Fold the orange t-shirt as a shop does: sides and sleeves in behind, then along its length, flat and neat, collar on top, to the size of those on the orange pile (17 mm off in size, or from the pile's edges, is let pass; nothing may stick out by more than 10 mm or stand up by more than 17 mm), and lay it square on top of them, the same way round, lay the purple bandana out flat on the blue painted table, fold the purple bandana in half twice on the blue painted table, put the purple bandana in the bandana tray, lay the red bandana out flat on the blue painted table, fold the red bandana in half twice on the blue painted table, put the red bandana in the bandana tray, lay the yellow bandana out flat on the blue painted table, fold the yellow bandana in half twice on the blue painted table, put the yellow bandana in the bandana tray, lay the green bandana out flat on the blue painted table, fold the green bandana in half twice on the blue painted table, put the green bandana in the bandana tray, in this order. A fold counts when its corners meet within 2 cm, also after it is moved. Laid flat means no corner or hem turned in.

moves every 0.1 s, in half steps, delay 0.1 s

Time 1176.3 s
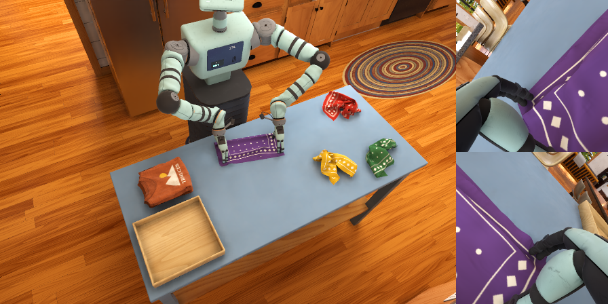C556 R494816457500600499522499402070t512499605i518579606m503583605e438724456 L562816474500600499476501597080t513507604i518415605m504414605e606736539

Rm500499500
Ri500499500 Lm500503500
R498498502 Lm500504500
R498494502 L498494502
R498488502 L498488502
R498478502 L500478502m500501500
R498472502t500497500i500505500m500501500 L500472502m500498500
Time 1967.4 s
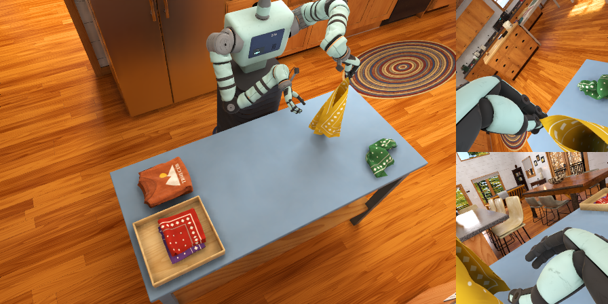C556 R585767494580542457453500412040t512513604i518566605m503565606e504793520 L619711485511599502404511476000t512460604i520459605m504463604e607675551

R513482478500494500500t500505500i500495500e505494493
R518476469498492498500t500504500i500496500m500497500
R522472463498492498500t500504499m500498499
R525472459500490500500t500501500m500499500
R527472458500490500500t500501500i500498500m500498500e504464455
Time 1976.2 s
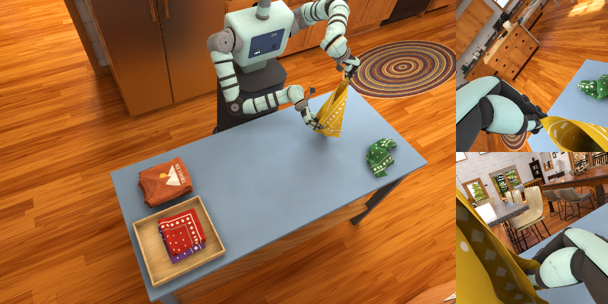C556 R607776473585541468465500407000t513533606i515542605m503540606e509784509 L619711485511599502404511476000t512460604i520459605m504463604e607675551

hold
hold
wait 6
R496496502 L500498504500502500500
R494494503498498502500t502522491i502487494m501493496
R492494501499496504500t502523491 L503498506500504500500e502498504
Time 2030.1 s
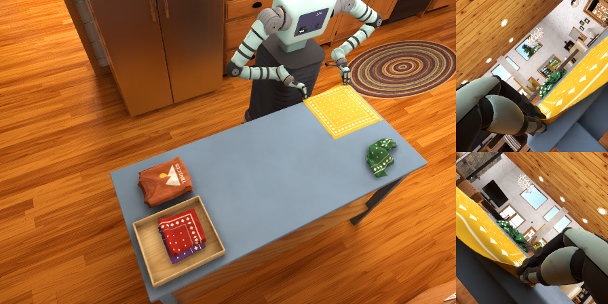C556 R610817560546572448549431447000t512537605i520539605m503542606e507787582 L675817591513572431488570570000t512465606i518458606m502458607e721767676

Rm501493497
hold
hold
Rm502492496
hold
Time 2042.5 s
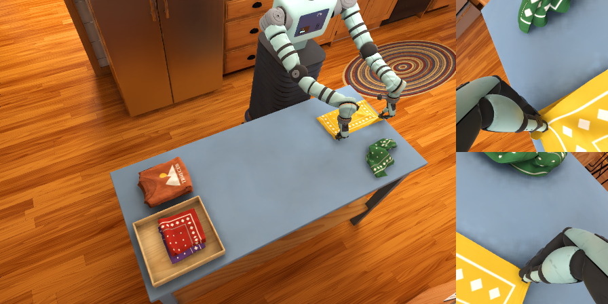C556 R643814489492593537521538410000t509540604i515540605m503544608e586760544 L709814524476593529442462572000t514465606i514458605m506460607e692766601

R497494506t504489501i501512501m500509499 L497494504t498508499i502491500m498489499
Rt503486500i500512500m500509497 Lt498509498i502488500m499487500
R497496504t504485499i500511500m501508498 L499496504t498508498i502486500
R495494505t501492500m501503499 L499496504t499505499i501493499
Rt500497500 Lt500501500i500498500
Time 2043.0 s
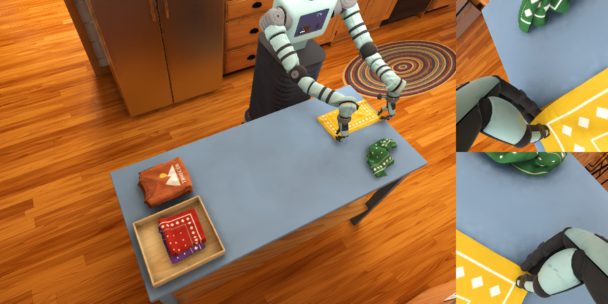C556 R643813490491593537521538410010t513529604i517550605m503553605e585761544 L709814524476593529442462572012t513473604i518448605m504448605e692767602

Rm500499501 L499494504
Rt500497500i500504500m500502500 Lt500503500i500498500m500496500
Rt500497500 Lt500503500
R496494502 L499496504
hold
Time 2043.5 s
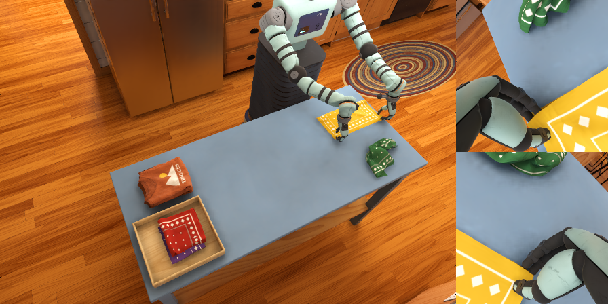C556 R643813490492593537521538410019t513523604i517555605m504555605e585761544 L709813525476593529442462572019t512477604i518445605m504444605e692767602

hold
R496496502 L500494502
R494496501 L502494502
R494496497 L504496501
R493496495 L506496499
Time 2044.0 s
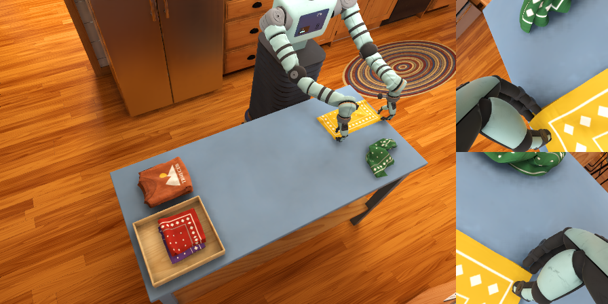C556 R643813489491593537521538410021t513522604i517557605m504556605e585761544 L710813525476593529442462572022t512478604i518444605m504443605e693767602

R493494493 L508494499
R493494493t500499500i500501500m500502500 L508494499t500501500i500499500m500499500
R493494495 L508494499
R493494493 L508494499
R493494491t500499500 L510494497
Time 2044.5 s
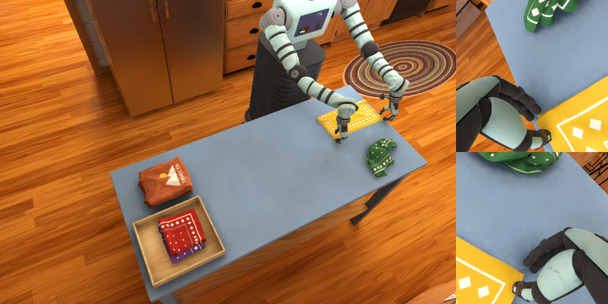C556 R641812487492593537521538410023t513522604i517557605m504557605e585759543 L712813524476593530442462572023t512478604i518443605m504442605e693764601

R493494493 L510494497
R493494493 L510496497
R493494493 L510494499
R493492495 L506492499
R496490499 L502492502
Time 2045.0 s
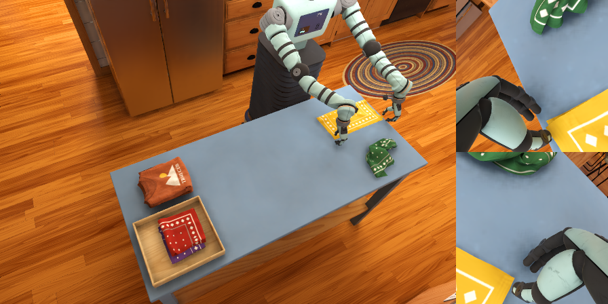C556 R640812483491593537521538410024t513521604i517557605m504558605e587755542 L716812522476592529442462572023t512478604i518443605m504442605e693760598

R496488502 L498488502
R497484504 L499484504
R497480504 L499478504
R497476504 L497474504
R497472504 L497472504
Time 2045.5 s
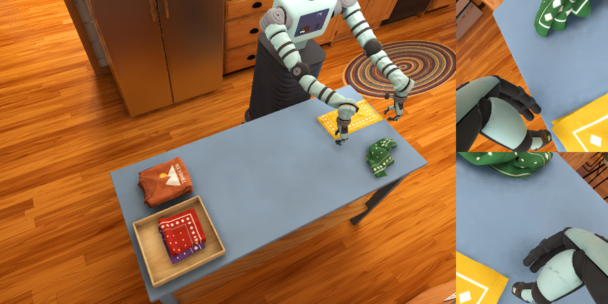C556 R640809482492593537521538410024t513521604i517557605m504558605e587754541 L716810522476593529442462572023t512478604i518443605m504442605e694759598

R497472506t500497500i500503500m500503500 L499472504t500503500i500497500m500497500
R497476506500498500500t500495500i500505500m500505500 L499476504t500506500i500495500m500495500
R495478505 L499480506498502500500
R491478505496496497500 L499482508496504499500
R485478510494492497500 L499480510494506497500
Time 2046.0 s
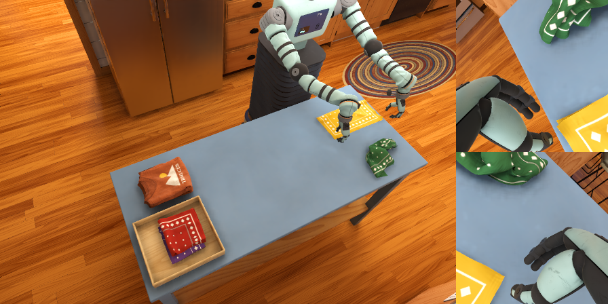C556 R640803483491593536522537410031t512518604i517561605m504562605e585755541 L716804522476593529442463573031t512483604i518439605m504438605e695759598

R479480513491488495500 L500480514491510495500
R475480513487486494500 L502482518487514494500
R472480516485484494500 L505484522485516492500
R468480516485482492500e442532501 L505484524483520492500
R464482517483478492500 L505484526483522490500
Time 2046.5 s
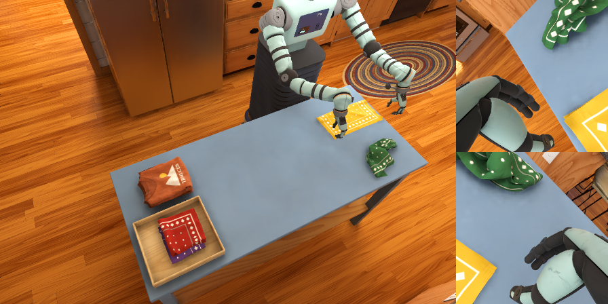C556 R634798485493597525534526410034t512516604i517562605m504563605e573765541 L718800525485596521449474582034t512484604i518438605m504437605e698767606

R462484519481476490500 L507486527480524488500e526526549
R460482521478474489500 L507488527478524489500
R460482521479474491500 L507488527479524491500
R469488514485482494500 L505490522485518492500
R481494508491490495500 L502494514491510495500
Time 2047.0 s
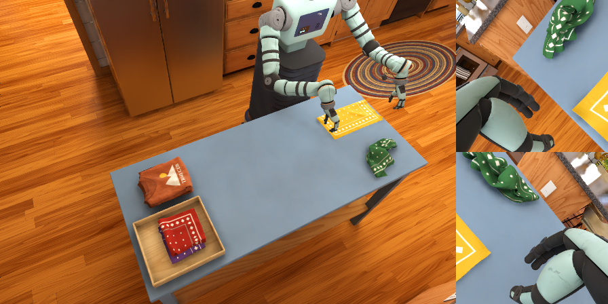C556 R624794489498600504555505417034t512516604i517562605m504563605e553775544 L720797531498600504467495594034t512484604i518438605m504437605e705775621

L503496506496506499500
hold
hold
R498496502
hold
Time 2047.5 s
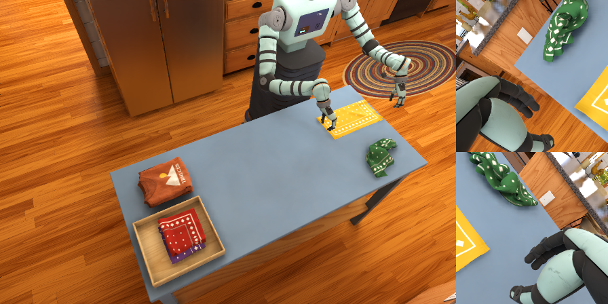C556 R622794490500600500559500419034t512516604i517562605m504563605e549776545 L721796533500600500472500596034t512484604i518438605m504437605e706777624

hold
hold
R500498500 L498498502
hold
hold
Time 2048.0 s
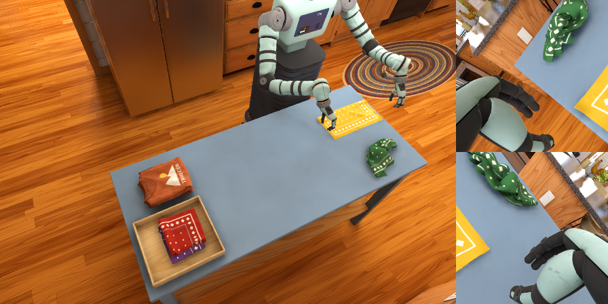C556 R622794490500600501559500419034t512516604i517562605m504563605e549776545 L721796533500600500472500596034t512484604i518438605m504437605e706777624

hold
R507496507498498500500 L499494504
R516498512498496498500 L501492508498500500500
R529498521498496496500 L504490516496502499500
R542500529496496497500 L503488522494502499500
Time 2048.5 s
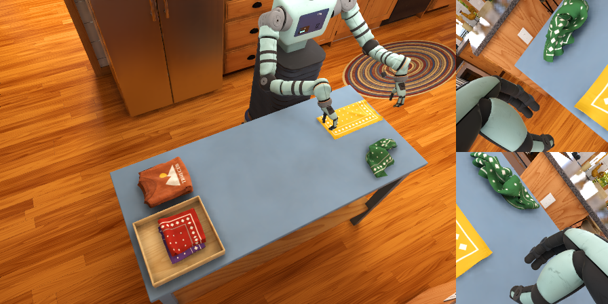C556 R625794491501600500561499420034t512516604i517562605m504563605e550776545 L721796534500600499472501596034t512484604i518438605m504437605e706777625

R555502537493494495500 L505486526494502499500
R564502542493492495500 L506482530494504499500
R570502548493490495500 L506482532494504499500
R575502551491490493500 L506482533492504499500
R575504551491490493500 L506482533492504499500
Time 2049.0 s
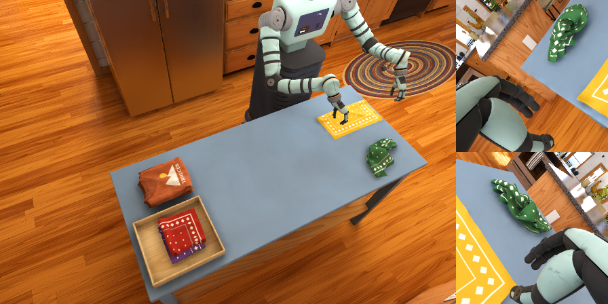C556 R642795502506600494566492425034t512516604i517562605m504563605e559779548 L723792541502600493475508597034t512484604i518438605m504437605e708779632

R575504553493490493500 L506482533494504499500
R571504552493490493500 L506482532494504499500
R569504550493490493500 L503482528494504497500
R567506552495490493500e537492503 L503484526494502499500
R567508556495492493500e532482494 L503486522494502499500
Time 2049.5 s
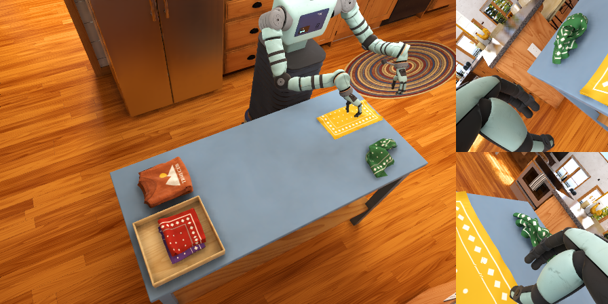C556 R661797514512599488571483432034t512516604i517562605m504563605e571781553 L725788548503599486479514597034t512484604i518438605m504437605e711781642

R570508562495492493500e535476494 L502490514496502499500
R573508568495490491500e545482506 L499492510
R573512569495490491500e551494522
R571514572495490493500e554498532
R562512565495492495500e550496532
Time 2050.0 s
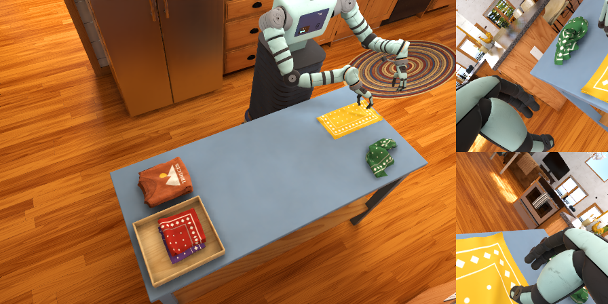C556 R684801533520597484576474440034t512516604i517562605m504563605e582777555 L726786552503599483480517596034t512484604i518438605m504437605e711781646

R553512556495494495500
R540514543497494494500
R524512531498496496500e521490509
R513514521e512488499
R503516510e505490495
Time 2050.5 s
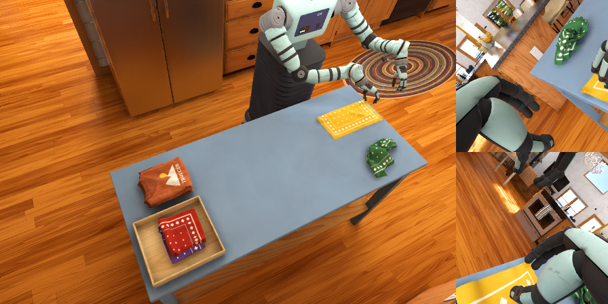C556 R697806546524595481577469445034t512516604i517562605m504563605e593776562 L726786552503599483480517596034t512484604i518438605m504437605e711781646

R501518506e503494496
R499518506e504494498
R499518506e504494498
R499516504e504492498
R498512502
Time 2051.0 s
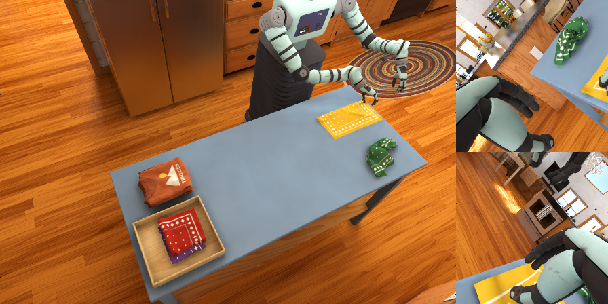C556 R698812547525595481577469445034t512516604i517562605m504563605e594774561 L726786552503599483480517596034t512484604i518438605m504437605e711781646

R498506502
hold
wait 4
R498498500
hold
R496498502
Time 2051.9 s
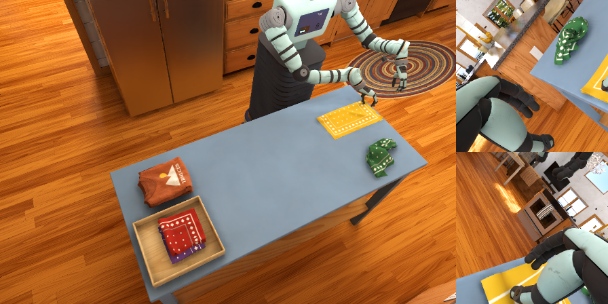C556 R698814547525595482577469445034t512516604i517562605m504563605e594774561 L726786552503599483480517596034t512484604i518438605m504437605e711781646

R496498502
hold
R498498500
hold
R496498502
R493498505
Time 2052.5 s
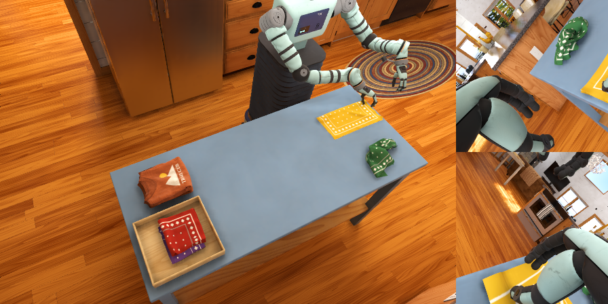C556 R698814547525595482577469445034t512516604i517562605m504563605e594774561 L726786552503599483480517596034t512484604i518438605m504437605e711781646

R487498510
R480498515
R474498519
R470498522500500498500
R471498524
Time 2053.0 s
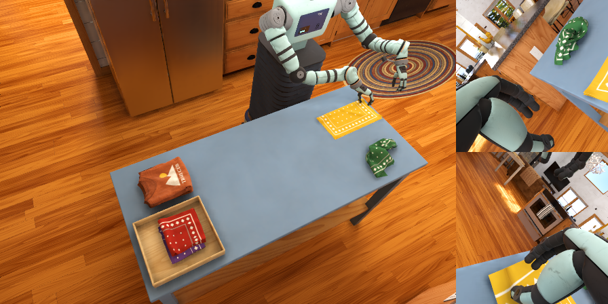C556 R693814551525595482577469445033t512517604i517562605m504563605e591777561 L726786552503599483480517596034t512484604i518438605m504437605e711781646

R470500520
R472502518502500500500
R474502517t500498501
R474502515500502500500t500497501
R474500515t500495501
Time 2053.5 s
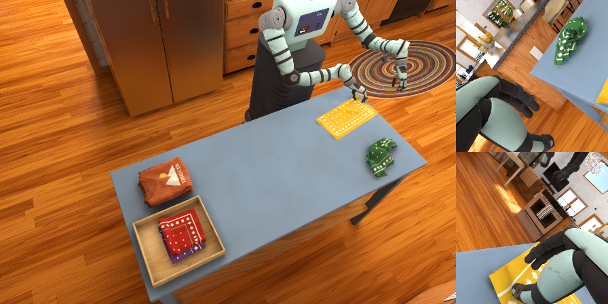C556 R686815556526595482577469444030t513520604i517562605m504563605e584783562 L726786552503599483480517596034t512484604i518438605m504437605e711781646

R472502516t500493501
R471502514500502500500
R469502512t500492501
R467502512t499491501
R463502513500502502500t499490501
